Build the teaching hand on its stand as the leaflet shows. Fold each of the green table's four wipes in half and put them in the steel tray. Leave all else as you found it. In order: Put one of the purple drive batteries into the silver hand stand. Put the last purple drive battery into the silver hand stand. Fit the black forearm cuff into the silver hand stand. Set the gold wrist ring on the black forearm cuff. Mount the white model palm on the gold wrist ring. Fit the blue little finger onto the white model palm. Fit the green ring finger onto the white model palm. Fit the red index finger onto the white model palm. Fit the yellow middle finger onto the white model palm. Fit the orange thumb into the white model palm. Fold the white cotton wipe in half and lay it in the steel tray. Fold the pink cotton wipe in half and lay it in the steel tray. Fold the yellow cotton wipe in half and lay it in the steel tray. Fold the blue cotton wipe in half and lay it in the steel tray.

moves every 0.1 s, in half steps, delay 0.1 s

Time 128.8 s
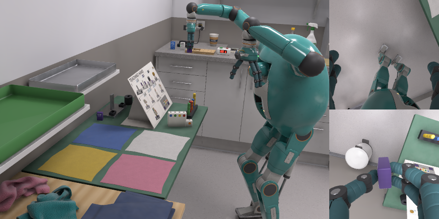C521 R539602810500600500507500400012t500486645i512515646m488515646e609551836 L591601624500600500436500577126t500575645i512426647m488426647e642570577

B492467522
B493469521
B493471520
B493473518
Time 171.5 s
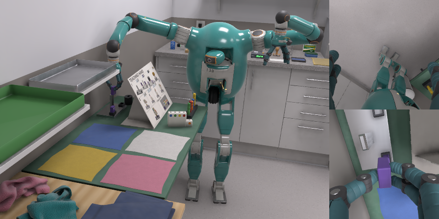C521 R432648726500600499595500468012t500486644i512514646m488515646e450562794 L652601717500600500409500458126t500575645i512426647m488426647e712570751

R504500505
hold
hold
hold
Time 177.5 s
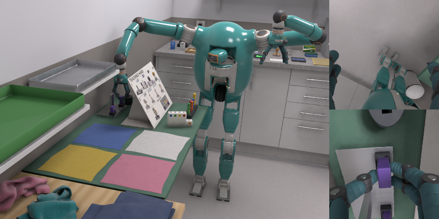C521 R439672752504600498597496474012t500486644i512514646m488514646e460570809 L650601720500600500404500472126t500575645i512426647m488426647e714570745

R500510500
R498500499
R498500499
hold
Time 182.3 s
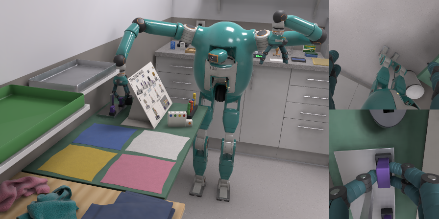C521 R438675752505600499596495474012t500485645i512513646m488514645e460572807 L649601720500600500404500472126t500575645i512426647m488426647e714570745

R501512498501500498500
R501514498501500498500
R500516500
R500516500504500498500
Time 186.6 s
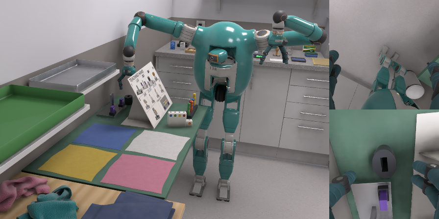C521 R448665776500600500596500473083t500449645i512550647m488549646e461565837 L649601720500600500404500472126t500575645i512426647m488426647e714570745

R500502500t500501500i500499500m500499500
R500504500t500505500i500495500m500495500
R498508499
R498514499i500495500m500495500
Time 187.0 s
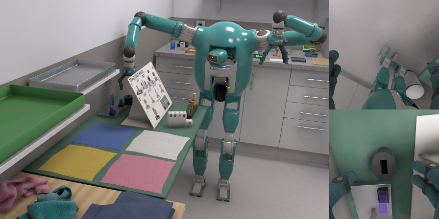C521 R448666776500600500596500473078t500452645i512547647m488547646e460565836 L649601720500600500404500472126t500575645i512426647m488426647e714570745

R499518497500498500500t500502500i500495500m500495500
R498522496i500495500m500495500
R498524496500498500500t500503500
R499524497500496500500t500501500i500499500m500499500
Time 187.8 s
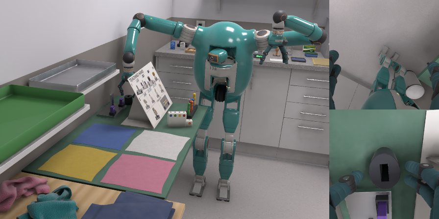C521 R447676775500600500597500475061t500460645i512538647m488538646e459567828 L649601720500600500404500472126t500575645i512426647m488426647e714570745

R499520497
R499514497498498499500
R500510500
hold
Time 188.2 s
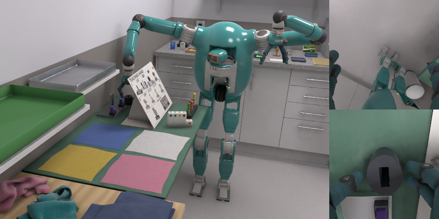C521 R447680774500600500597500477063t500460645i512540647m488539646e459568826 L649601719500600500404500472126t500575645i512426647m488426647e714570745

R500502500
Rt500504500i500496500m500496500
Rt500505500i500495500m500495500
Ri500495500m500495500
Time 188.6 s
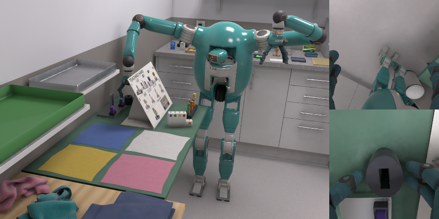C521 R447680774500600500597500477060t500461645i512538647m488538646e459568826 L649601720500600500404500472126t500575645i512426647m488426647e714570745

Rt500505500i500495500m500495500
Rt500504500i500495500m500495500
Rt500504500i500495500m500495500
Rt500504500i500495500m500495500
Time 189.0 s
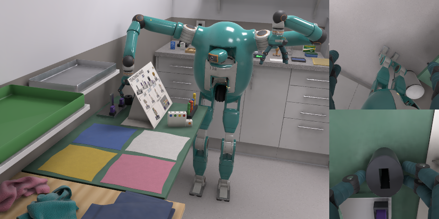C521 R447680774500600500597500477049t500467645i512533647m488532646e459568826 L649601720500600500404500472126t500575645i512426647m488426647e714570745

Rt500504500i500499500m500495500
Rt500500501i500499500m500499500
Rt500511497i500491498m500492498
Rt500523493i500482495m500484496
Rt500530488i500476492m500477493
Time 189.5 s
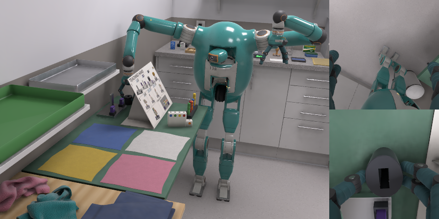C521 R447680774500600500597500477044t500469645i512531647m488529646e459568826 L649601720500600500404500472126t500575645i512426647m488426647e714570745

Rt500529489i500476493
Rt500529489i500475493m500476493
hold
hold
R500488500
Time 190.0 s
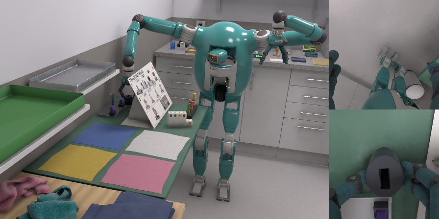C521 R447680774500600500597500477042t500470645i512530646m488528646e459568826 L649601720500600500404500472126t500575645i512426647m488426647e714570745

R500474500502500501500
R499460497
R499452497
R497444493500502500500
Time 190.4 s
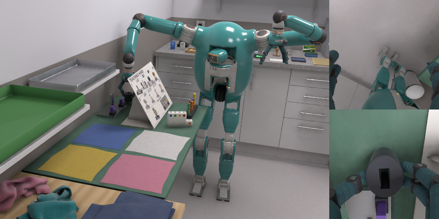C521 R446672774500600500597500477042t500470645i512530646m488528646e459566830 L649601720500600500404500472126t500575645i512426647m488426647e714570745

R495440489
R491438477500502500500
R485438468
R477440459
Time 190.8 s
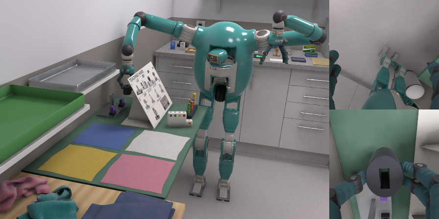C521 R444659770500600500597500475042t500470645i512530646m488528646e460564833 L649601720500600500404500472126t500575645i512426647m488426647e714570745

R471444453500502500500
R470456447
R470466444
R470480444
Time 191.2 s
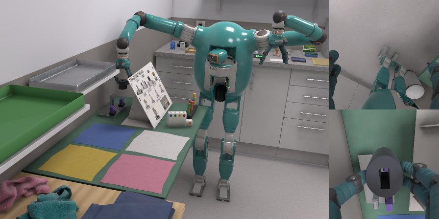C521 R438649758500600500597500475042t500470645i512530646m488528646e460564825 L649601720500600500404500472126t500575645i512426647m488426647e714570745

R469492446500502500500
R469498446
R468500443
R470500447
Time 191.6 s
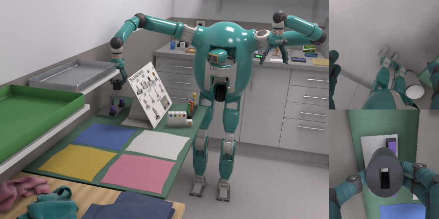C521 R431648746500600500597500474042t500470645i512530646m488528646e460566811 L649601720500600500404500472126t500575645i512426647m488426647e714570745

R471500453
R478500464
R486500474
R492498487
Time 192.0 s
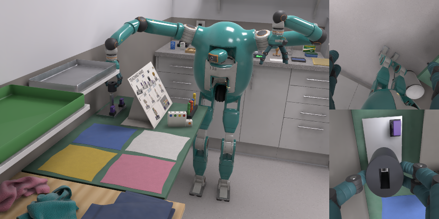C521 R426648738500600500597500474042t500470645i512530646m488528646e462570800 L649601719500600500404500472126t500575645i512426647m488426647e714570745

R498498496
hold
hold
hold
R498504499
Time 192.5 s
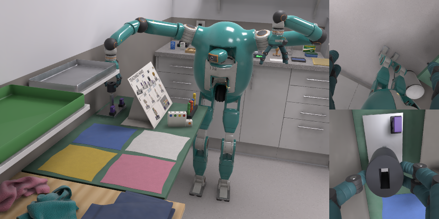C521 R426648737500600500597500474042t500470645i512530646m488528646e462570800 L649601720500600500404500472126t500575645i512426647m488426647e714570745

R498510499
R500512500
R500510500
R500510500
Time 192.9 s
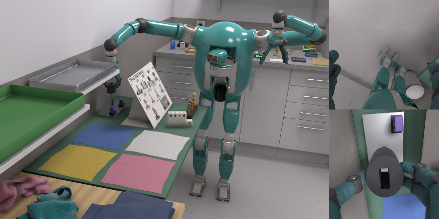C521 R426650737500600500597500474042t500470645i512530646m488528646e462571799 L649601720500600500404500472126t500575645i512426647m488426647e714570745

R500510500
R500508500
R500506500
R500506500
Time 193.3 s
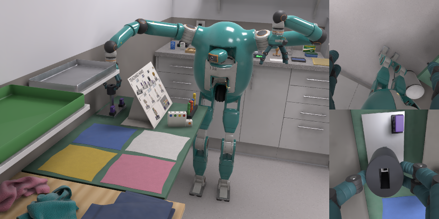C521 R426652737500600500597500474042t500470645i512530646m488528646e462572799 L649601720500600500404500472126t500575645i512426647m488426647e714570745

R500506500
R500506500
R500508500
R499508502
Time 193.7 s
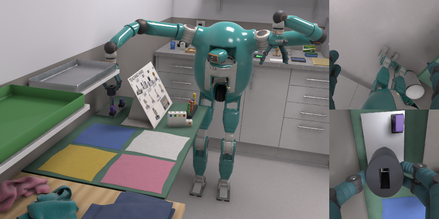C521 R426653737500600500597500474042t500470645i512530646m488528646e462572798 L650601720500600500404500472126t500575645i512426647m488426647e714570745

R499506502
R499506502
R498508499
R498510499
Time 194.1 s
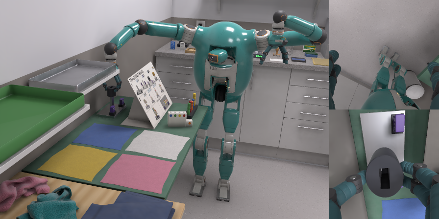C521 R426655737500600500597500474042t500470645i512530647m488528646e462573798 L650601720500600500404500472126t500575645i512426647m488426647e714570745

R498510499
R499510502
R499510502
R499512502
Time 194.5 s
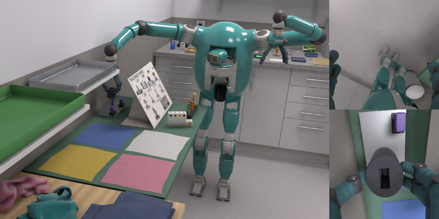C521 R426657737500600500597500474042t500470645i512530646m488528646e462574798 L649601720500600500404500472126t500575645i512426647m488426647e714570745

R498512499
R498512499
R500510500
R499510502
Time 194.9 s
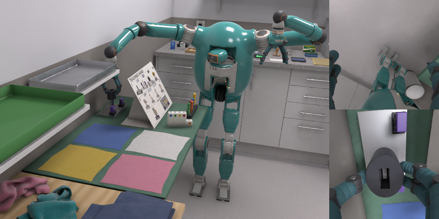C521 R426660737500600500597500474042t500470645i512530646m488528646e462575797 L649601719500600500404500472126t500575645i512426647m488426647e714570745

R499512502
R498512499502500501500
R498512499
R499510502
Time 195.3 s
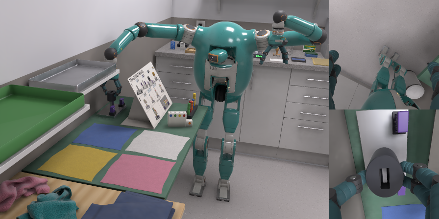C521 R426662737500600500597500474042t500470645i512530646m488528646e463577796 L650601720500600500404500472126t500575645i512426647m488426647e714570745

R499510502
R499512502
R498512499
R498512499
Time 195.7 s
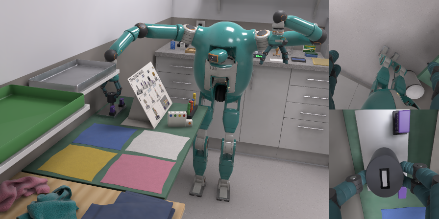C521 R426665737500600500597500474042t500470645i512530646m488528646e463578796 L650601720500600500404500472126t500575645i512426647m488426647e714570745

R498512499
R499512502
R499510502
R499510502
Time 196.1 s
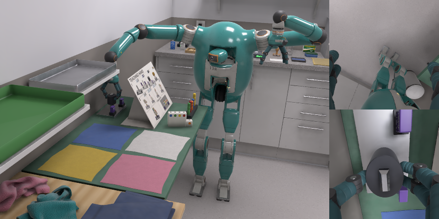C521 R426667737500600500597500474042t500470645i512530646m488528646e463579795 L650601720500600500404500472126t500575645i512426647m488426647e714570745

R498512499
R498512499
R498512499
R499510502
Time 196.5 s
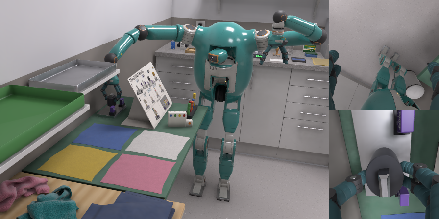C521 R426670737500600500597500474042t500470645i512530646m488528646e463581794 L650601719500600500404500472126t500575645i512426647m488426647e714570745

R499512502
R497512501
R498512499
R498510499
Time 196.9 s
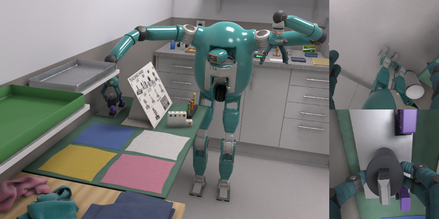C521 R426672737500600500597500474042t500470645i512530646m488528646e463583794 L650601720500600500404500472126t500575645i512426647m488426647e714570745

R499512502
R499512502
R499512502
R498510499
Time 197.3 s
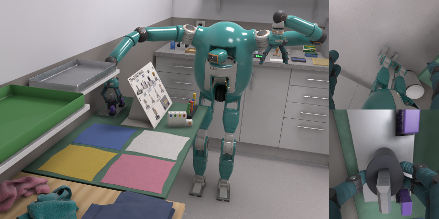C521 R426675737500600500597500474042t500470645i512530646m488528646e463584793 L650601720500600500404500472126t500575645i512426647m488426647e714570745

R498508499
R497506501
R499506502
R500506500
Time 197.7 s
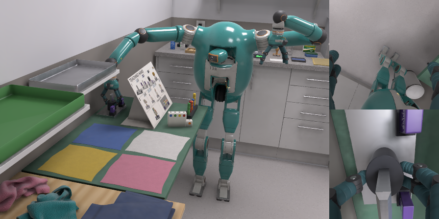C521 R426676737500600500597500474042t500470645i512530646m488529646e463585793 L650601720500600500404500472126t500575645i512426647m488426647e714570745

R498508499
R500510500
R500500500500500500500
hold
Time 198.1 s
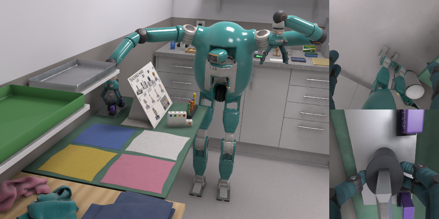C521 R426677737500600500596500474042t500470645i512530646m488528646e463585793 L650601720500600500404500472126t500575645i512426647m488426647e714570745

hold
hold
hold
hold
Rt500526491i500477494m500478494
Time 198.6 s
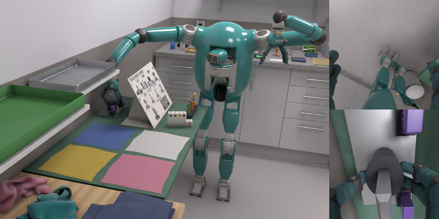C521 R426676737500600500597500474043t500470645i512530647m488529646e463585793 L650601720500600500404500472126t500575645i512426647m488426647e714570745

Rt500512497i500490498m500490498
Rt500499500i500501500m500501500
Rt500498500i500502500m500502500
Rt500498500i500503500m500503500
Rt500497500i500503500m500503500
Rt500490500i500509500m500510500
R500500500t500487500i500512500m500513500
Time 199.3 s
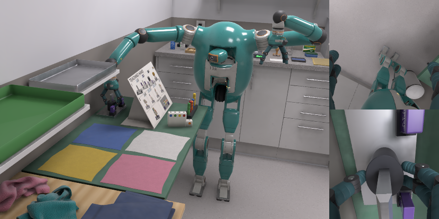C521 R426677737500600500597500474050t500466645i512534647m488533647e463585793 L649601720500600500404500472126t500575645i512426647m488426647e714570745

hold
hold
Ri500502500
hold
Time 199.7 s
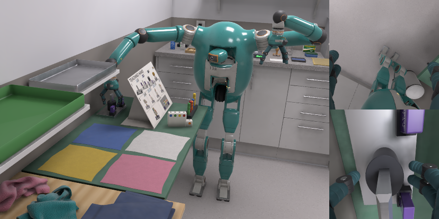C521 R426677737500600500597500474073t500454645i512545647m488545647e463585793 L649601720500600500404500472126t500575645i512426647m488426647e714570745

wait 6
R500486500
R500470500
R500450500
R502436501
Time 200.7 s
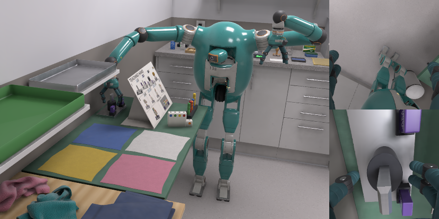C521 R426672737500600500597500474073t500454645i512545647m488545647e463581794 L649601720500600500404500472126t500575645i512426647m488426647e714570745

R504420501
R504410501500498500500
R507402500500494500500
R512400500500490500500
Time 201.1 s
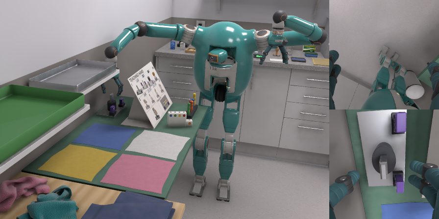C521 R426654737500600500597500475074t500454645i512545647m488545647e462571800 L649601720500600500404500472126t500575645i512426647m488426647e714570745

R519402500500488500500
R523404501501488498500
R529410500503488499500
R532418499502488501500
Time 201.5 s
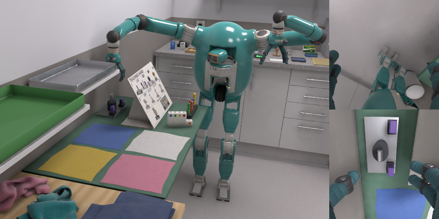C521 R431632737500600500599500484074t500454645i512545647m488545647e462563805 L649601720500600500404500472126t500575645i512426647m488426647e714570745

R542428499500484500500e505468515
R550438497501480498500
R569446493501478498500
R584454488500476500500
